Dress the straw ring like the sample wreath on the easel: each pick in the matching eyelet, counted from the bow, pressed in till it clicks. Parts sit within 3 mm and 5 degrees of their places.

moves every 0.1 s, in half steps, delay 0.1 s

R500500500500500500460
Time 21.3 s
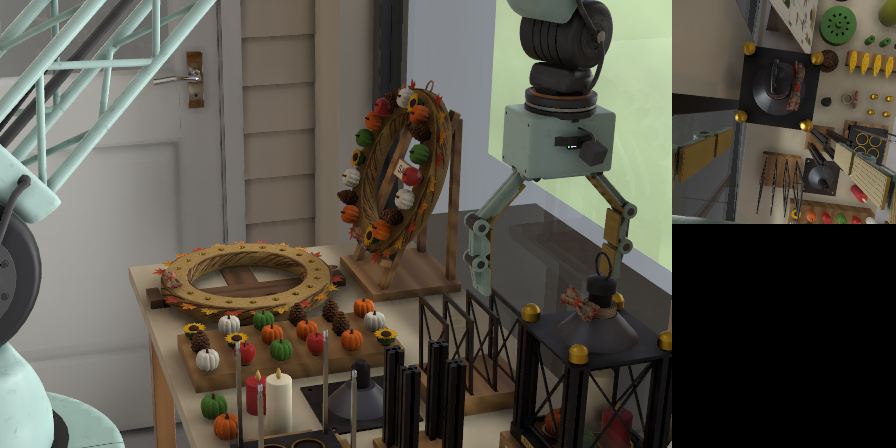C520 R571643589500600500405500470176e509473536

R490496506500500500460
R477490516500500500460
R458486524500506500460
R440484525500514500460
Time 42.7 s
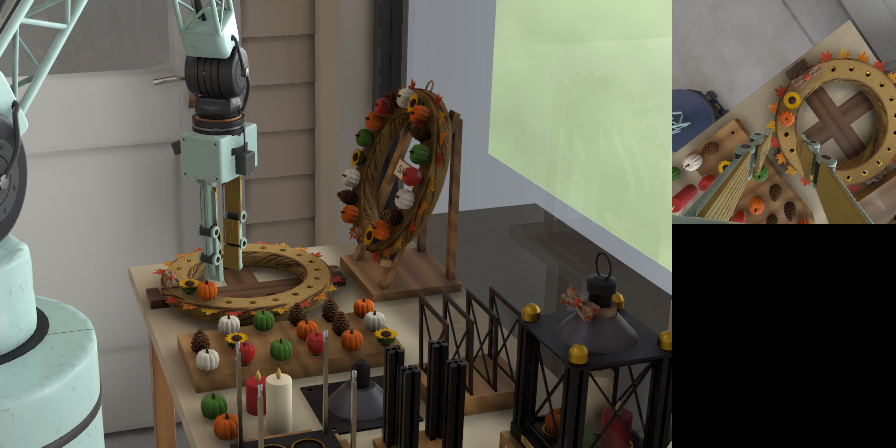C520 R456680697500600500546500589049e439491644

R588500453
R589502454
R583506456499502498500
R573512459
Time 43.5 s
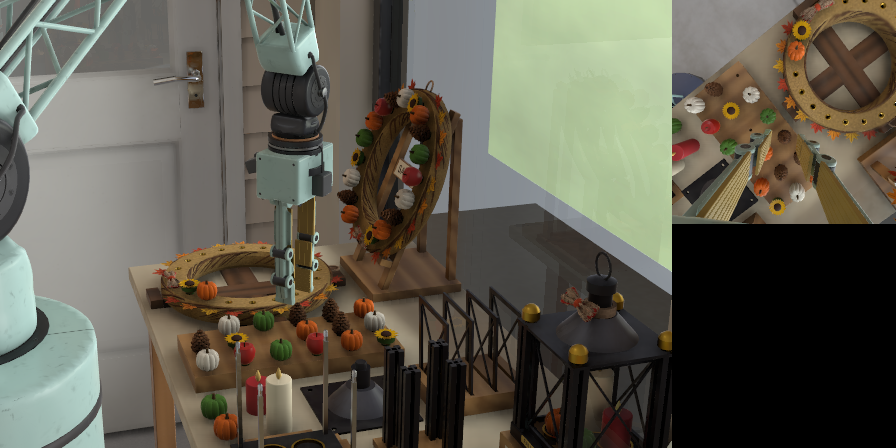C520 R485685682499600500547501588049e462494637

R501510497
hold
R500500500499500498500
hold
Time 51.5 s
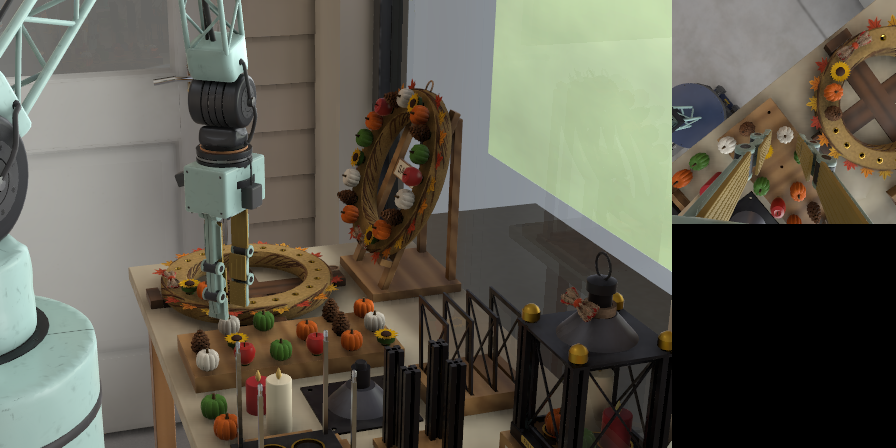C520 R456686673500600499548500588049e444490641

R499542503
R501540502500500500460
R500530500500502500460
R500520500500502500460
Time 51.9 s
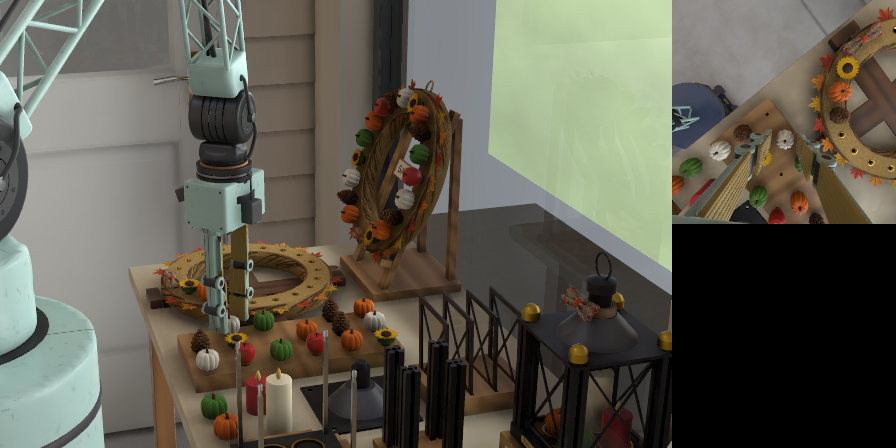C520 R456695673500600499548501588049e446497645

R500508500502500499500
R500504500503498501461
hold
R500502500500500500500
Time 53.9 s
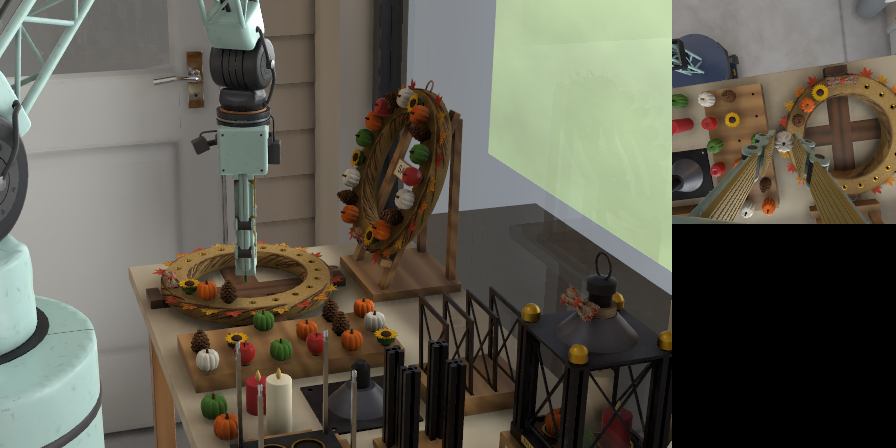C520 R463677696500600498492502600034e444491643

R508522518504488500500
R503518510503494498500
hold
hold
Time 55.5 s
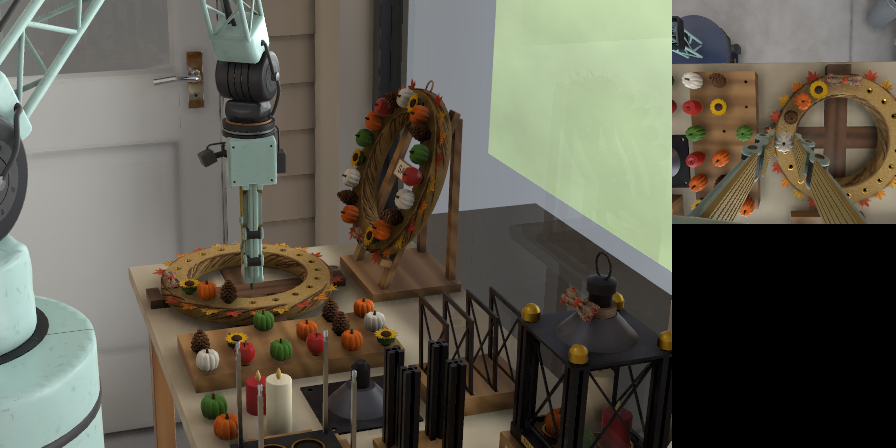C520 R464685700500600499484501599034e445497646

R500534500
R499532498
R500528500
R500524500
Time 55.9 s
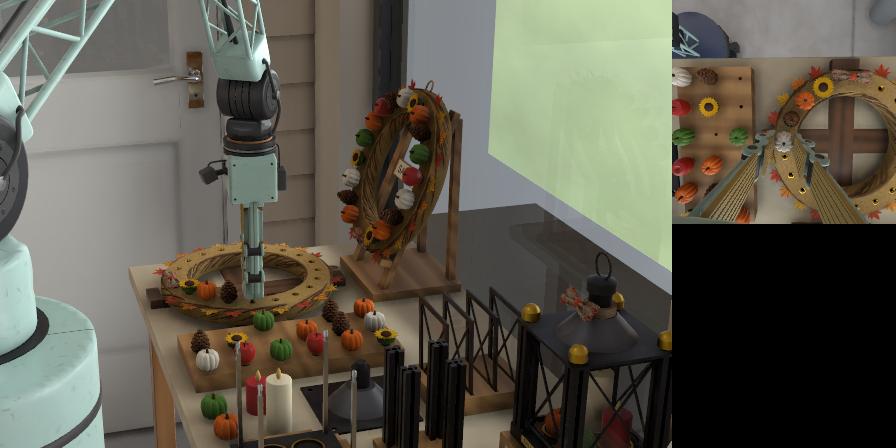C520 R464692700500600499484501599034e446503649

R500522500
R500520500500502500500
R499518498
R499518498
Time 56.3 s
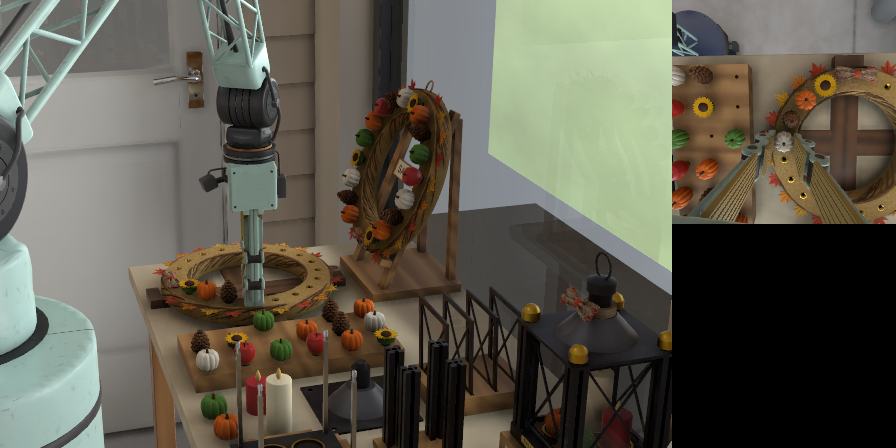C520 R464694701500600499485501599034e446505650

hold
hold
R501514497
R501508497501500502515
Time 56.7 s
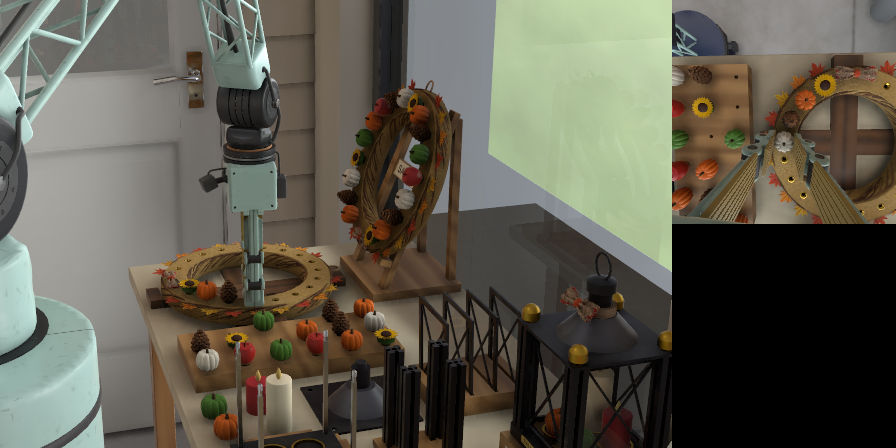C520 R464694701500600499485501599034e446505650

hold
R499508498500500500500
R500502500
hold
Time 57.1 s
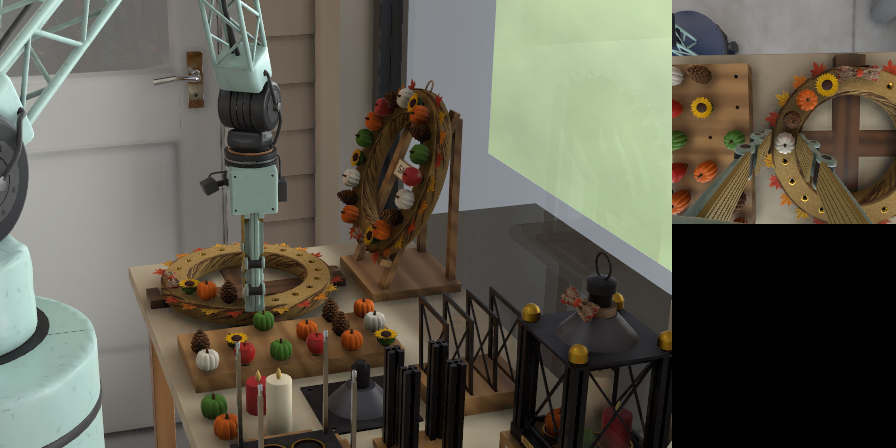C520 R464695700500600499485501599049e446505650

hold
hold
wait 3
R500498500
hold
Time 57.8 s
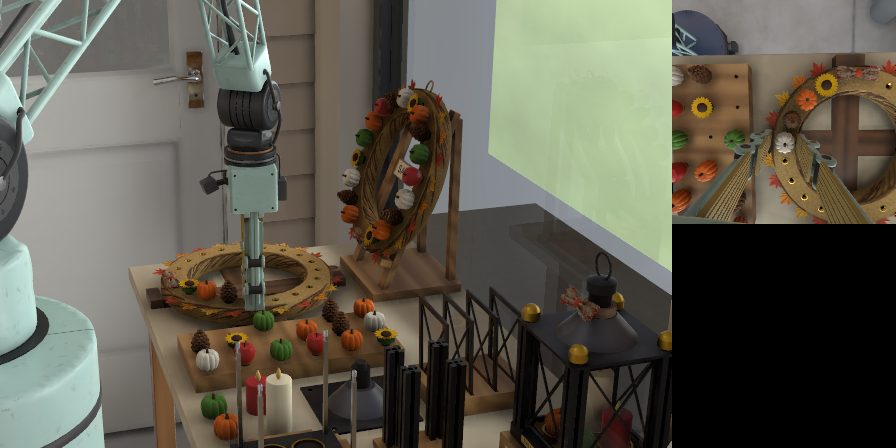C520 R464695700500600499485501599049e446505650

hold
hold
R500482500
R500460500
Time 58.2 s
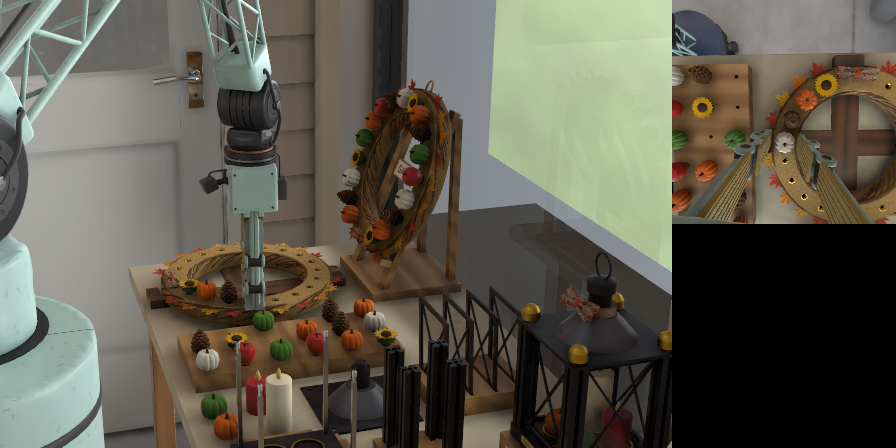C520 R465693700500600499485501599049e446504650

R503442494500494500500
R511442482500488500500
R523454467500478500500
R532470450498468501500
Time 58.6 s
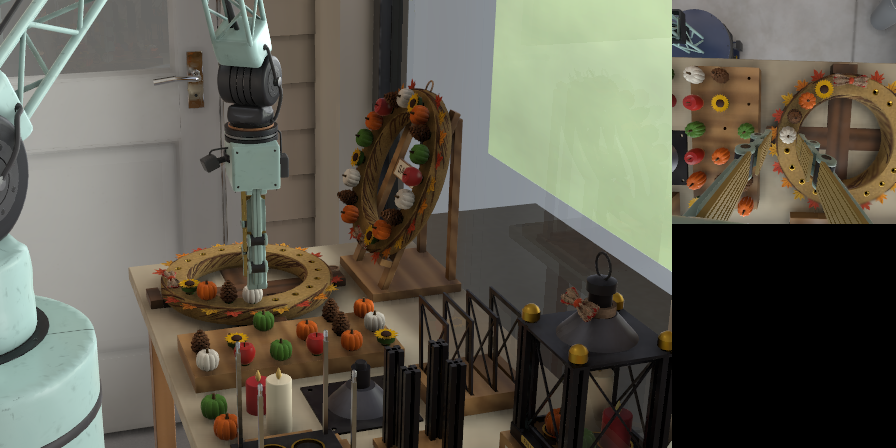C520 R467681697501600500476500597049e446494643

R537486440498464501500
R541494438498464501500
R541498438498462501500
R542502435497462499500
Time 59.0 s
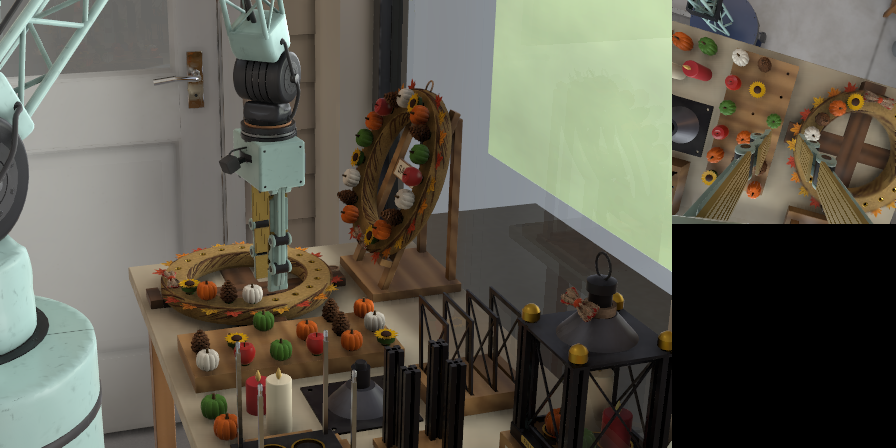C520 R475680684500600500450499586049e454489636

R542500435497462499500
R540498436497462499500
R541500438497464499500
R540502436497464499500
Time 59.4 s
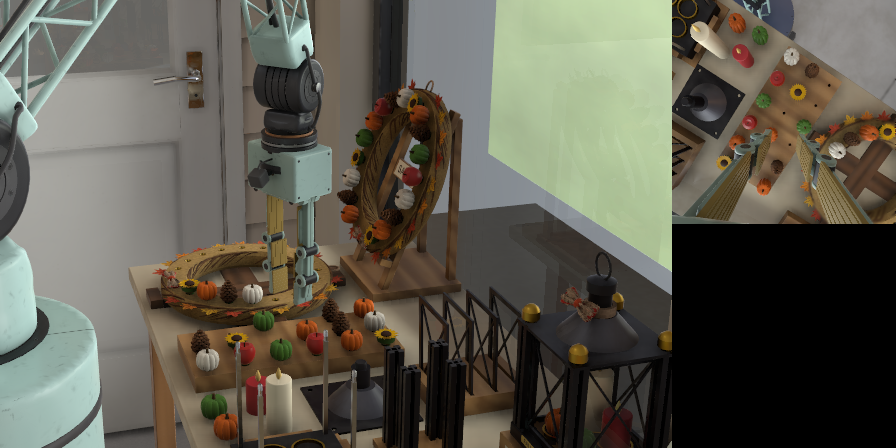C520 R484680670500600500428500569049e462486630

R540508441497464499500
R535514444497466499500
R527520455497472499500
R522522465497478499500
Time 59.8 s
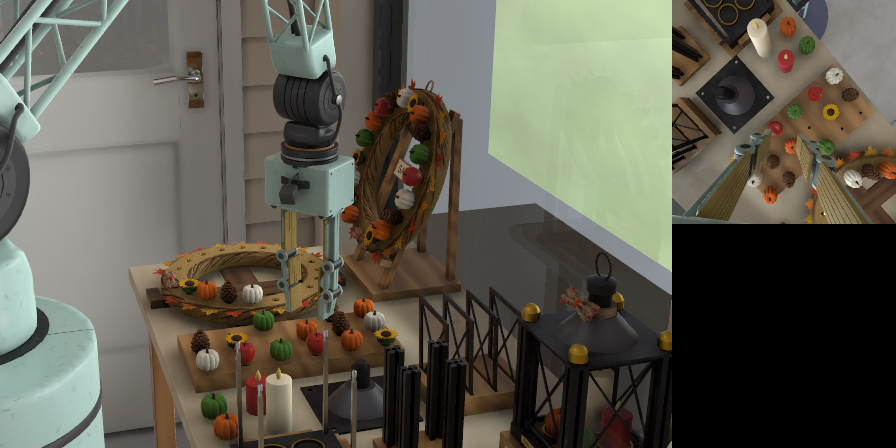C520 R492682658500600500413500549049e470486625

R514522480497486499500
R507518492
R503510496
hold
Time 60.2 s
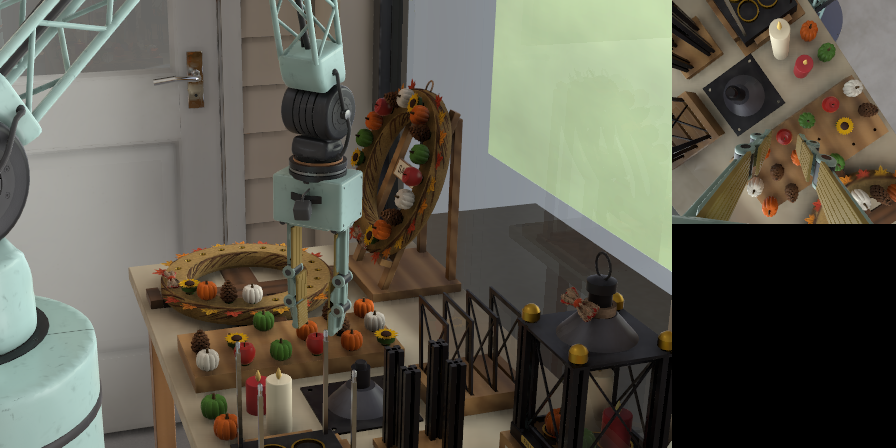C520 R494686655500600499410500543049e473489626

hold
hold
R499516503
R499532503
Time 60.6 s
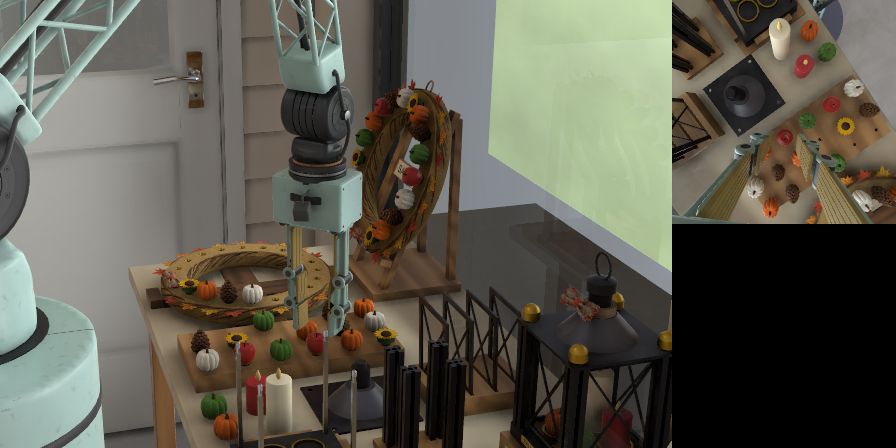C520 R494687655500600499410500544049e474490626

R499542503
R500540500502500499460
R499530498502500499460
R500522500500500500460
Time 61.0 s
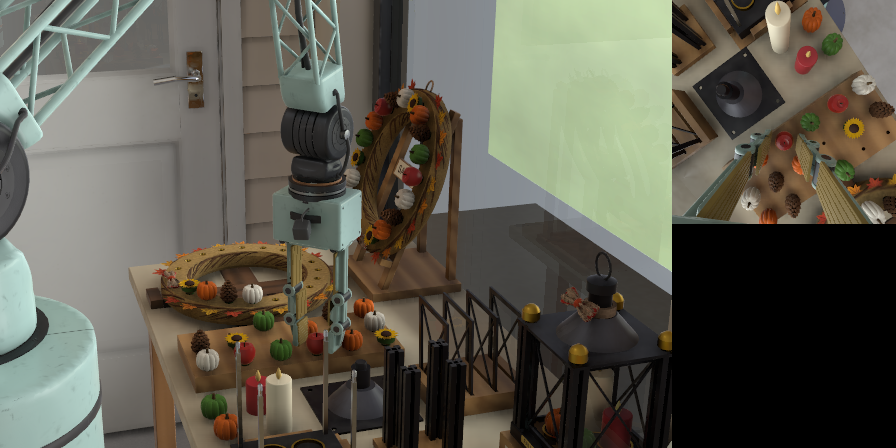C520 R493695655500600499410500543037e476497630

R500508500500500500462
hold
hold
hold
hold
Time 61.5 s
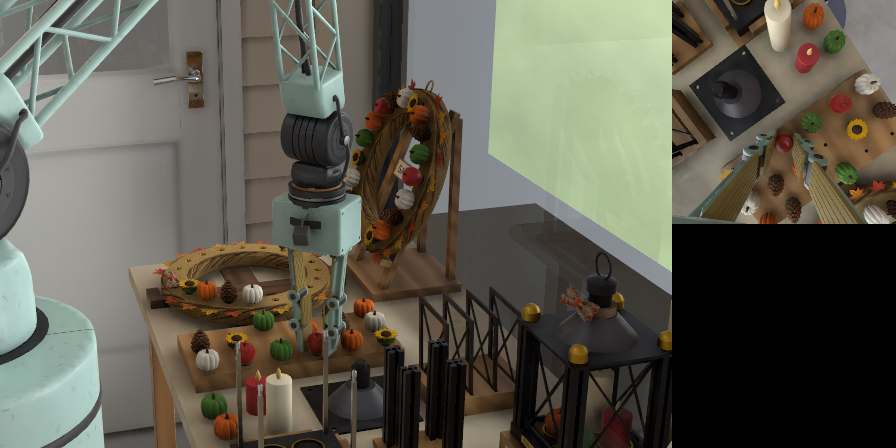C520 R493696655500600499410500543031e476497631

R500486500
R500462500
R498430505500506500500
R495412516500512500500
R484418541498522501500
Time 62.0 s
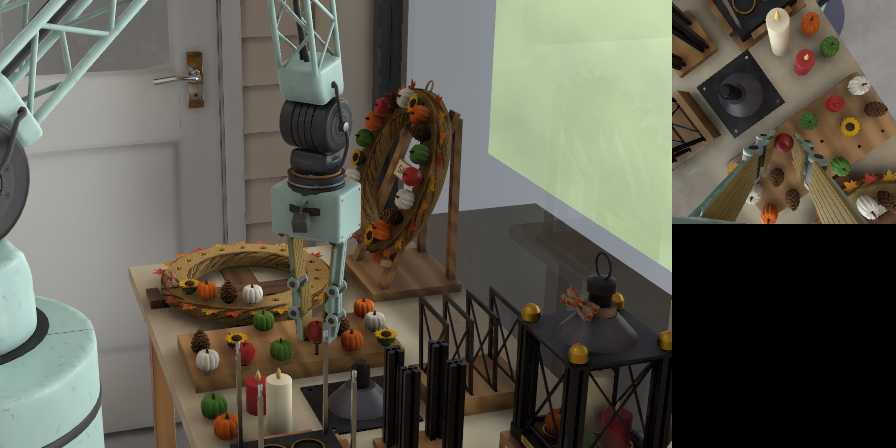C520 R493686656501600500411501546031e471487625

R475438565498530501500
R467470588498534501500
R460490600500534500500
R458502604503536501500
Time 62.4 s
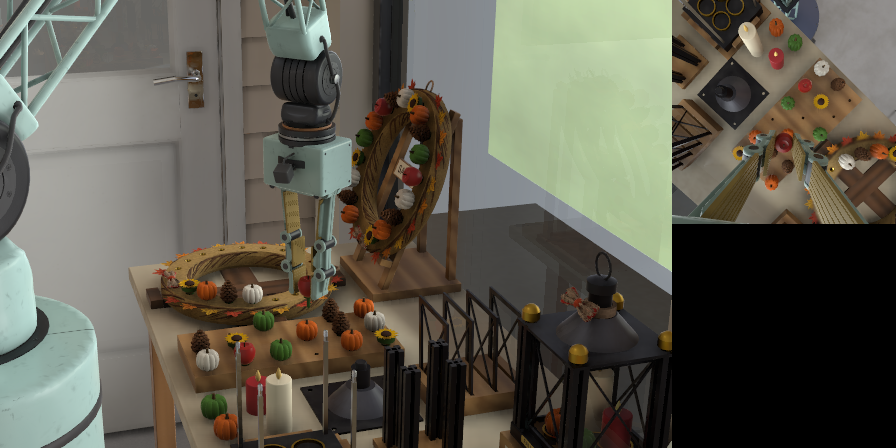C520 R488674671500600498424501565031e461484629

R458502604503536501500
R458506601504534500500
R462512595504532500500
R469518575504528500500
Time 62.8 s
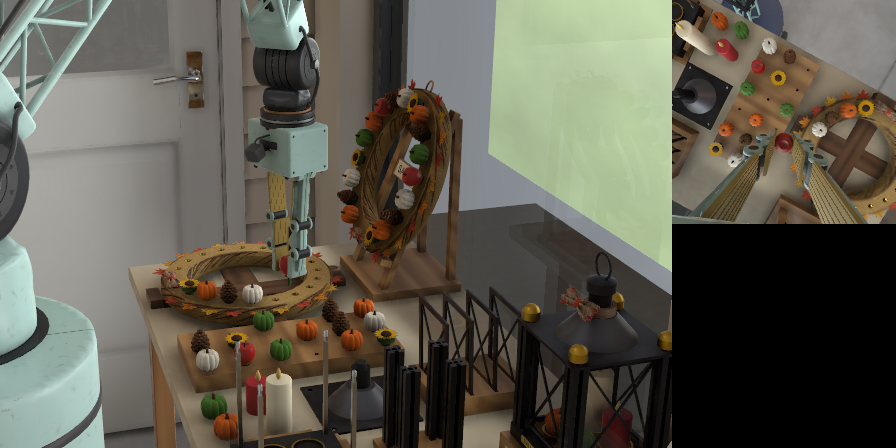C520 R479675693501600497443502582031e452491639

R477524557505520502500
R486526536505512502500
R494522517
R497512504503502501500
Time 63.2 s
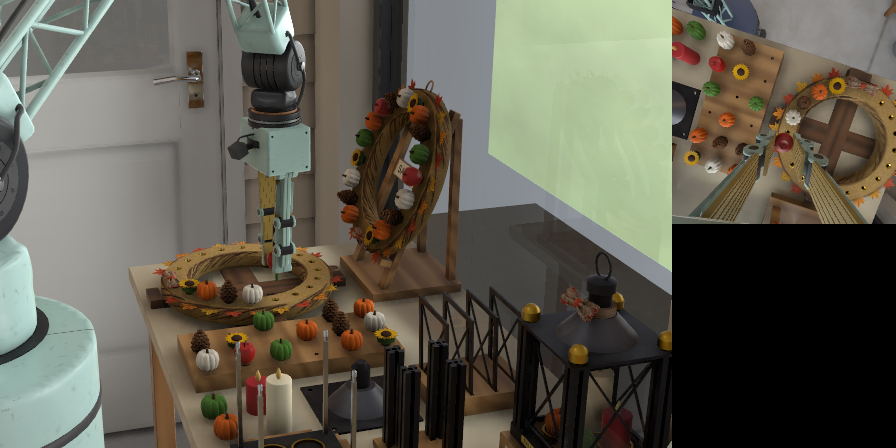C520 R475680703500600498455502589031e450497644

hold
hold
hold
R500516500
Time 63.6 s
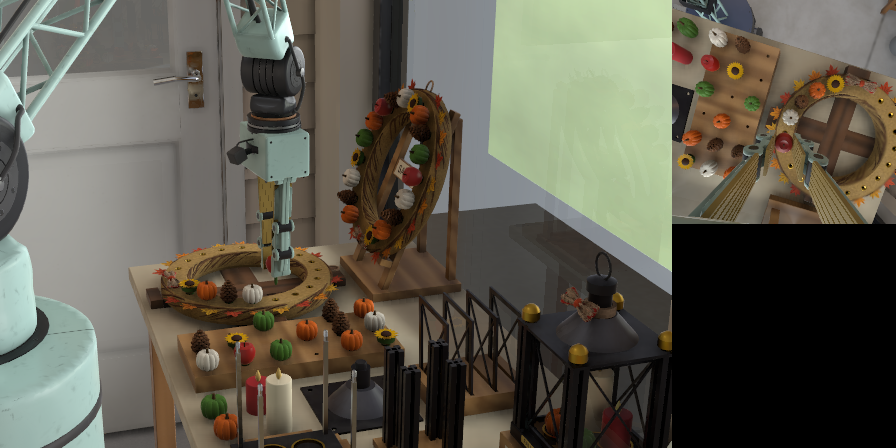C520 R474681703500600499455500589031e450497644

R502530499
R502538499
R499536498
R499532498
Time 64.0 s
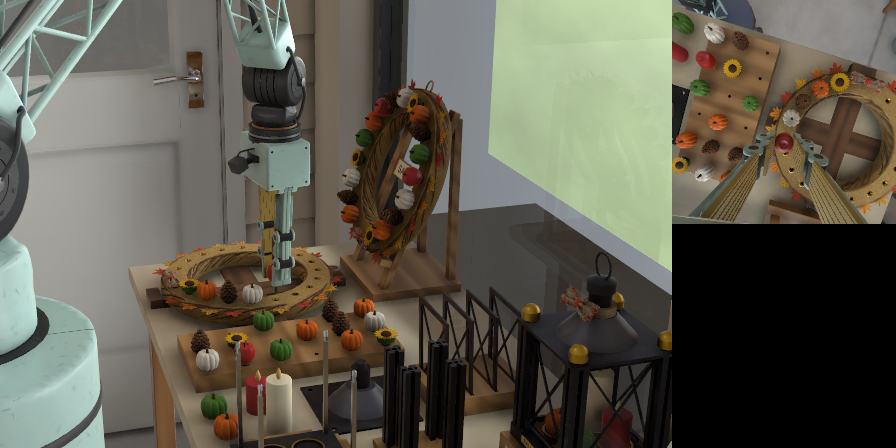C520 R475687703500600499455501589031e452503647

R499528498
R499528498
R501528497
R501520497497502499500
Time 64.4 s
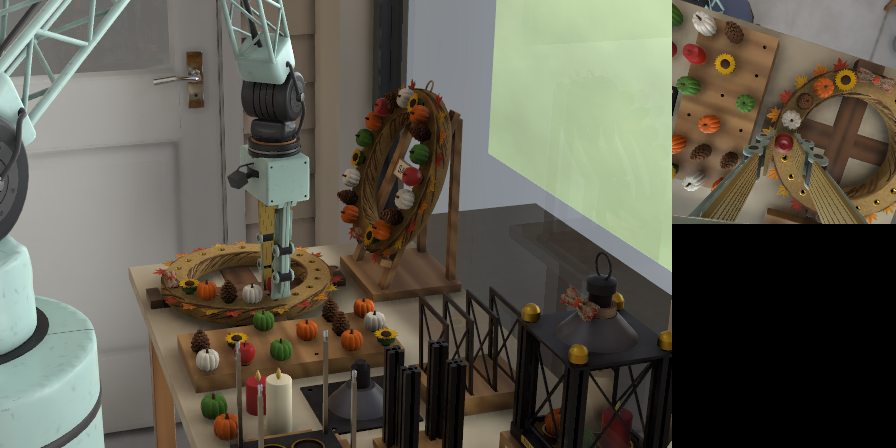C520 R474693703500600500455499589031e453506649

R501518497
hold
hold
R502512495
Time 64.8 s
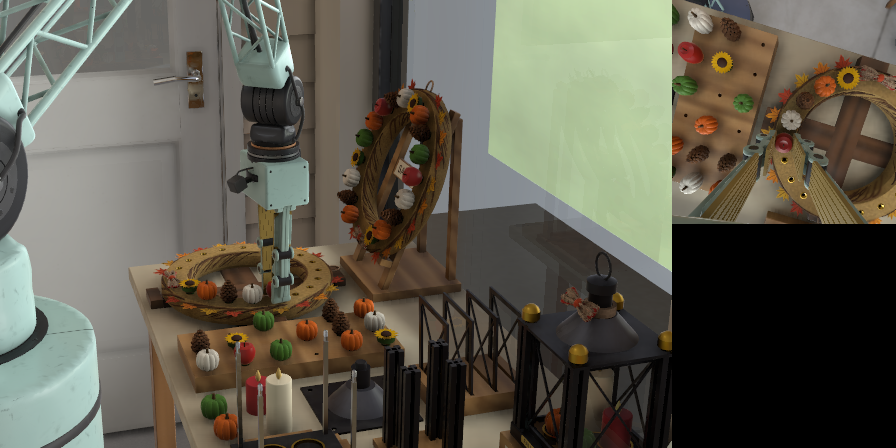C520 R474694704500600500456500590031e452507649

R502506495500500500518
hold
hold
hold
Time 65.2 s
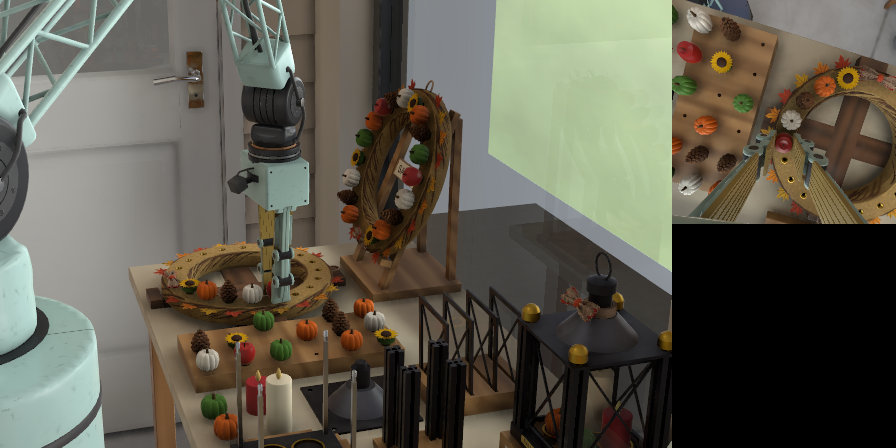C520 R474694704500600500456500590031e452507649

hold
hold
R501504497
hold
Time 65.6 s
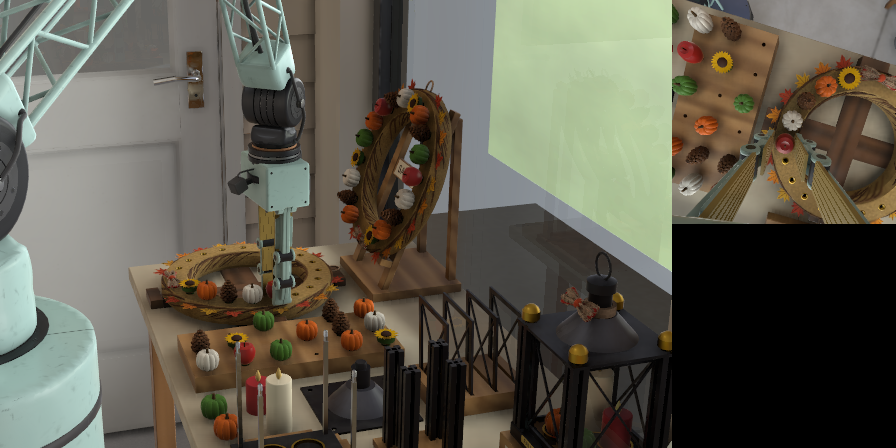C520 R475694703500600500456500590049e453507649

R500498500
hold
hold
hold
R500484500
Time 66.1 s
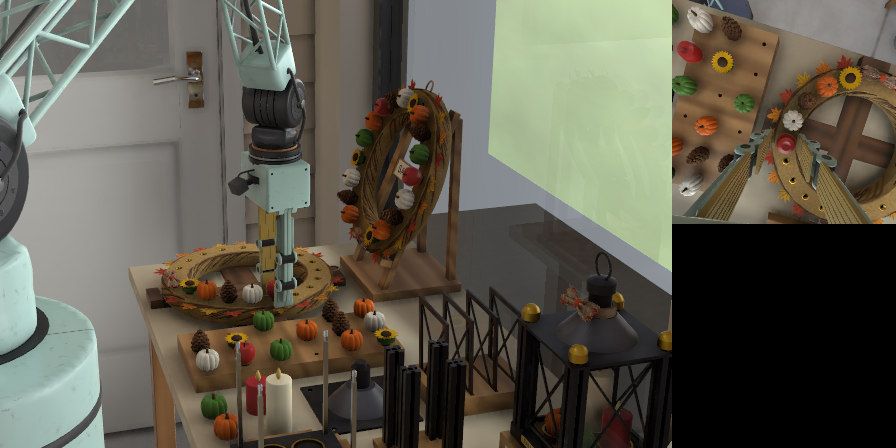C520 R475694703500600500456500590049e453507649

R500464500
R499446494
R497442483
R493452456
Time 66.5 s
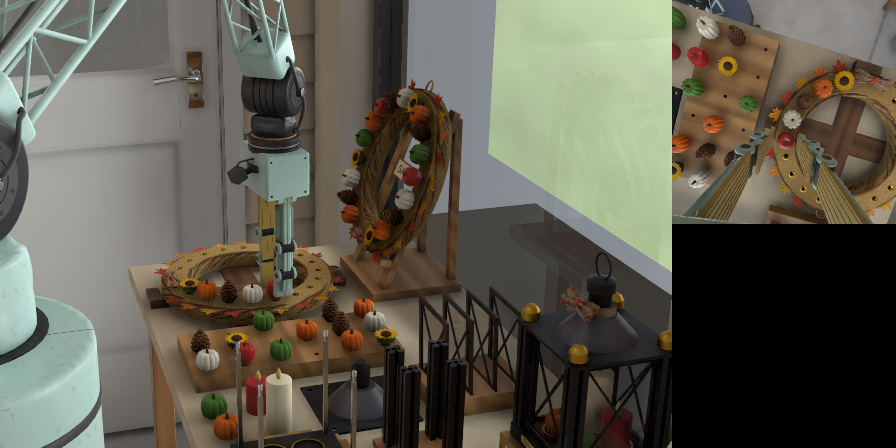C520 R474686702500600500456500590049e451499645

R488466426
R486490414497498499500
R487506416
R489520432
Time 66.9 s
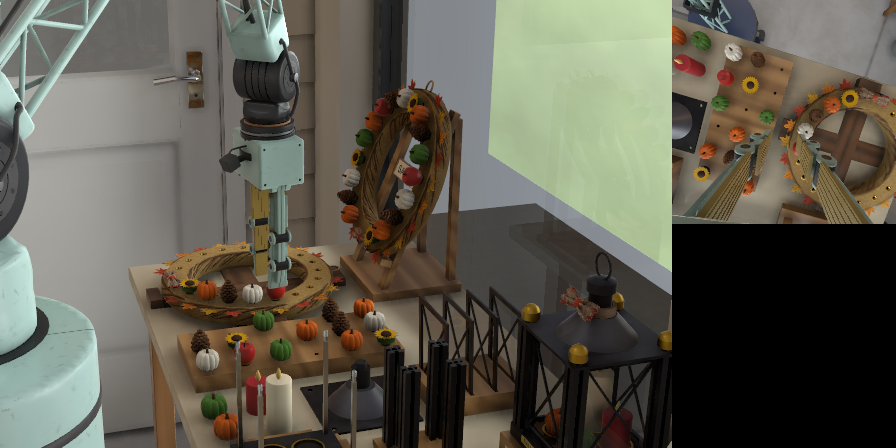C520 R472680687501600501455500589049e451489638

R494526448497500502500
R498526471
R499522487
R498512497
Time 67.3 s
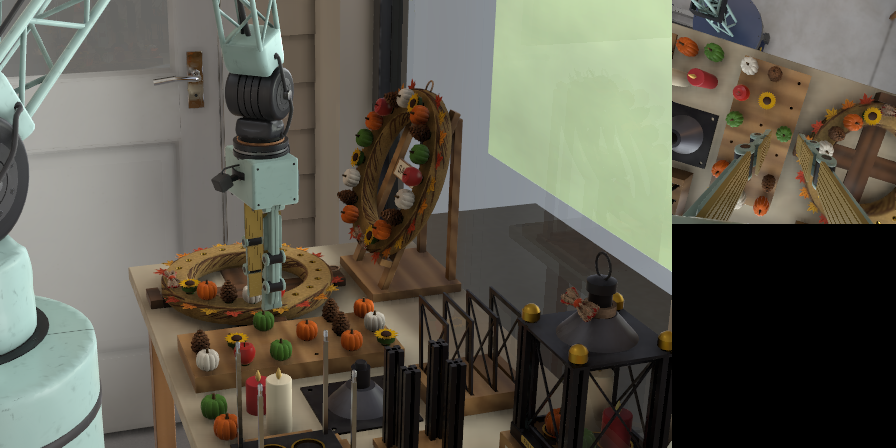C520 R471685678500600500455500589049e453491638

hold
hold
hold
R500514500
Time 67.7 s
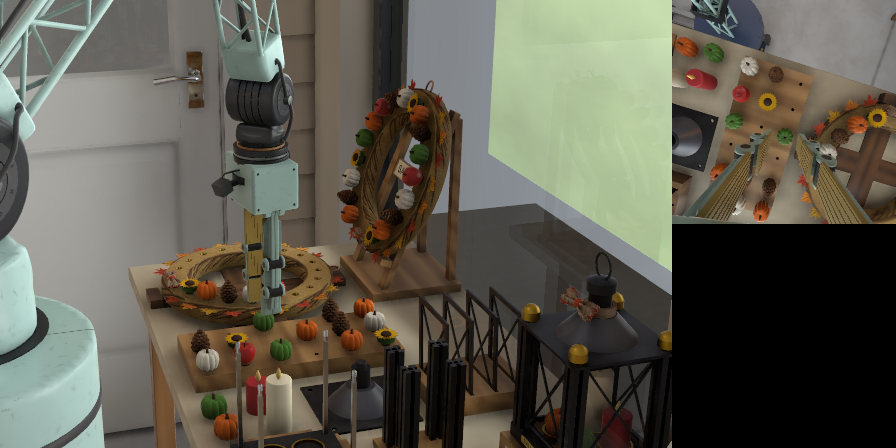C520 R471686678500600499455501589049e453492639

R498530501
R499540503
R500540500500500500460
R500532500502500499460
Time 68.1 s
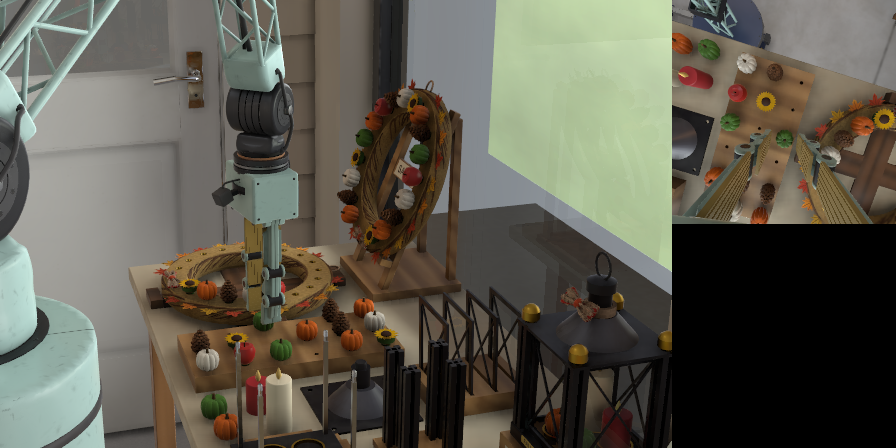C520 R470693678500600499455501589049e455498643

R500522500502500499460
R500508500500500500460
R500502500500500500490
R500502500500500500490
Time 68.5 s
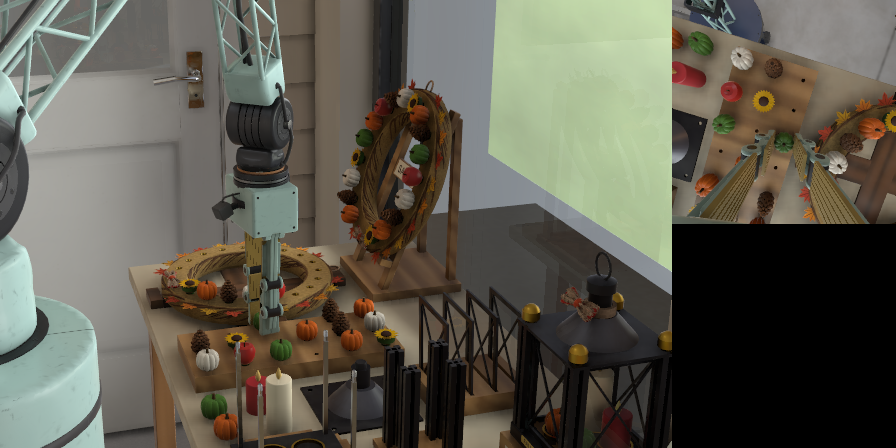C520 R470696678500600499455501589034e455500644

R500502500500500500490
R500502500500500500490
hold
hold
R500484500
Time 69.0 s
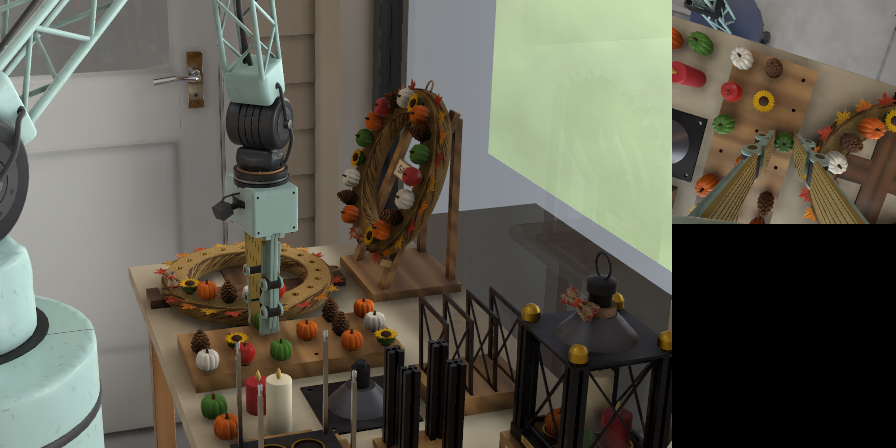C520 R470696678500600499455501589034e455500644

R501464502
R502436503500498500500
R503420510500494500500
R512420530498486501500
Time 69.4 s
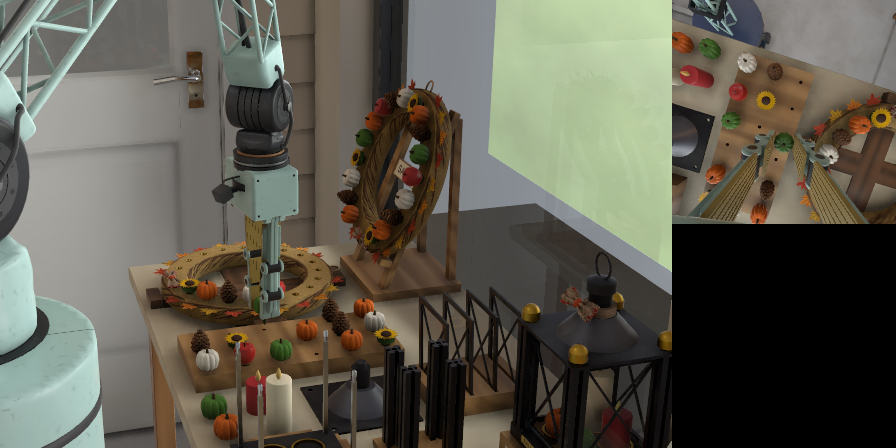C520 R471684679500600500453500588034e453490638

R521434553498482501500
R532462576498478501500
R536486588500478500500
R537506590502480499500
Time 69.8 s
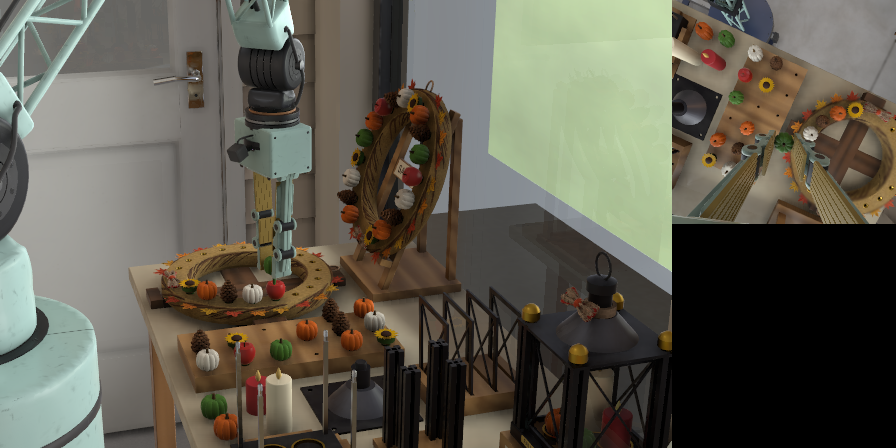C520 R477674693500600498440501580034e452489638

R535516582502480499500
R527522565504484500500
R519528546506488499500
R511528528
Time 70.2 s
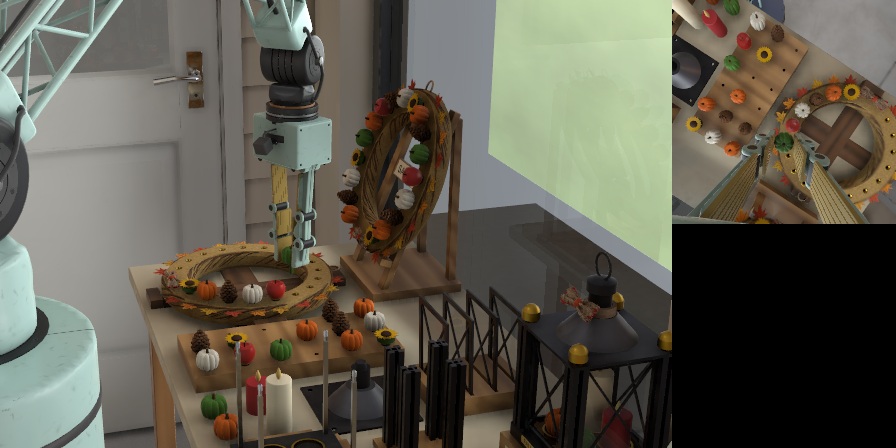C520 R482678707499600498431501572034e455500644

R505522513503498498500
hold
R500504500
hold
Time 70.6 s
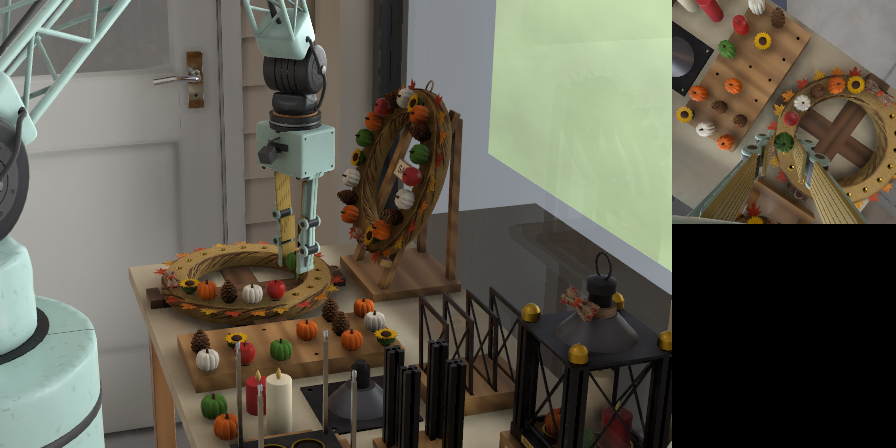C520 R483681709500600499430501572034e455502645

hold
R500514504
R500530504
R499540503
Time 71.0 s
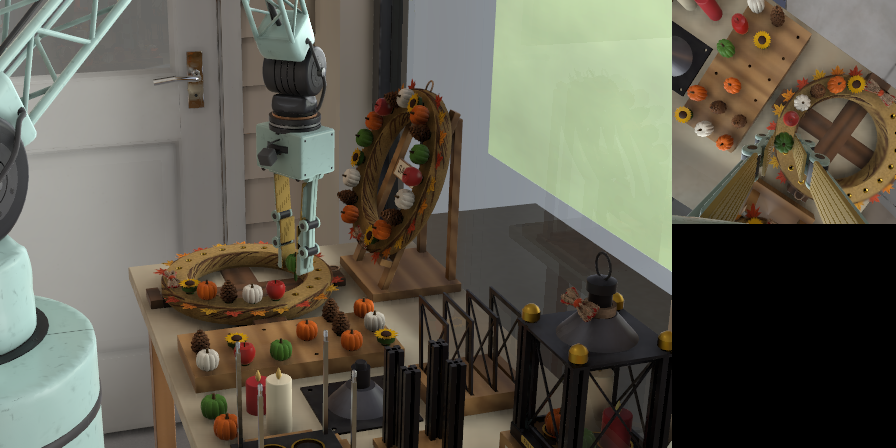C520 R483684709500600499430501572034e456505646

R498536501
R500530500
R500528500
R500526500
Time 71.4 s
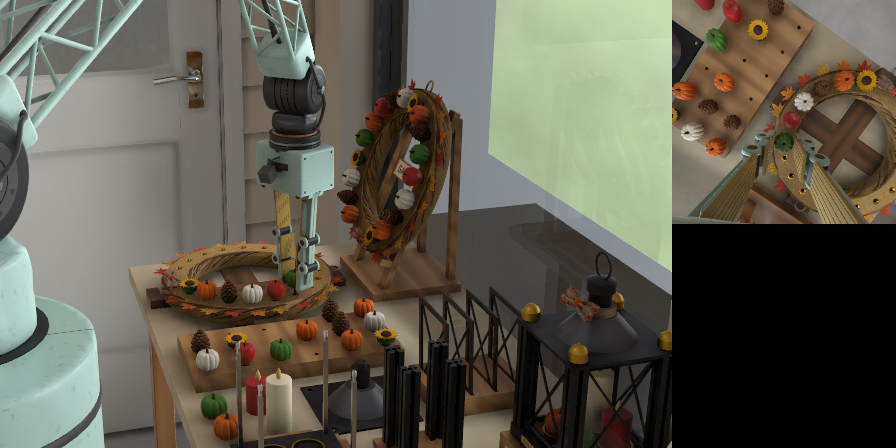C520 R483692709500600499430500572034e457509649

R502524499
R502522499
R501520497
R501520497
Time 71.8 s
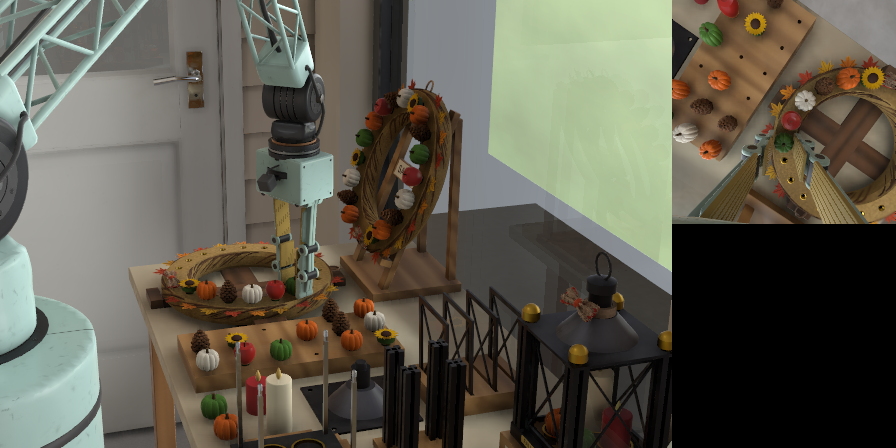C520 R483694710500600499430501572034e457512650

hold
hold
R501512497
R501506497500500500515
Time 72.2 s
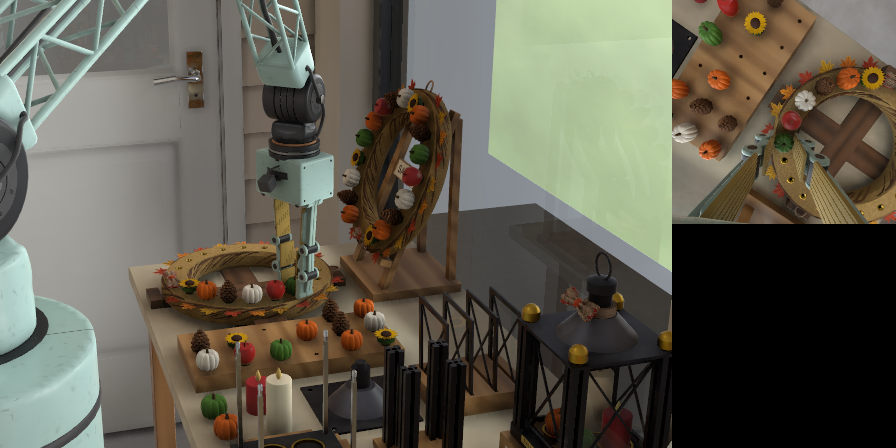C520 R483694710500600499430501572034e457512650

hold
hold
R502502499
hold
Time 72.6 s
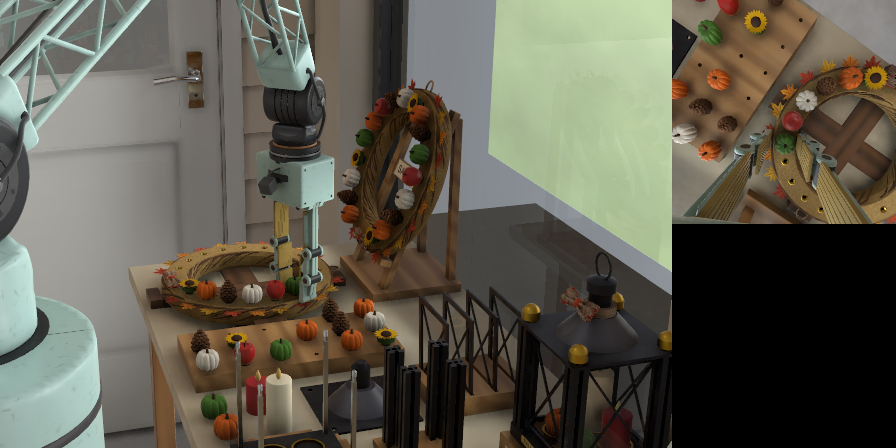C520 R483695709500600499430501572049e457512650

hold
hold
R500482500
R500462500
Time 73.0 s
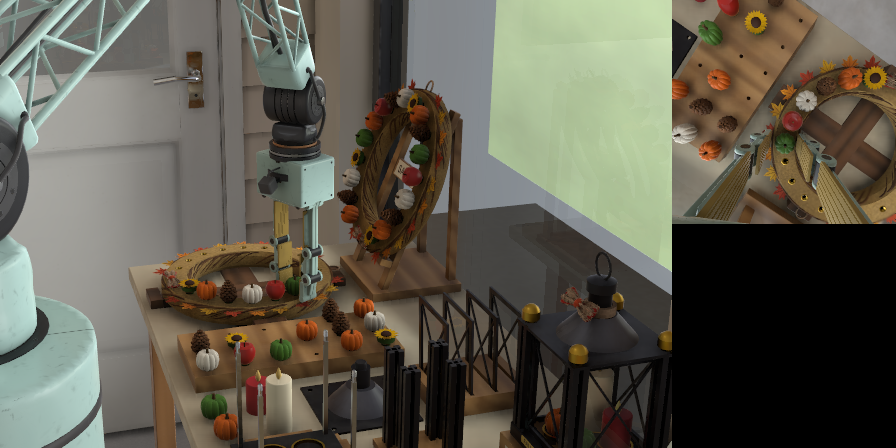C520 R483694709500600499430501572049e457511649

R503444494500498500500
R512440484500492500500
R530452460500482500500
R545466438498474501500
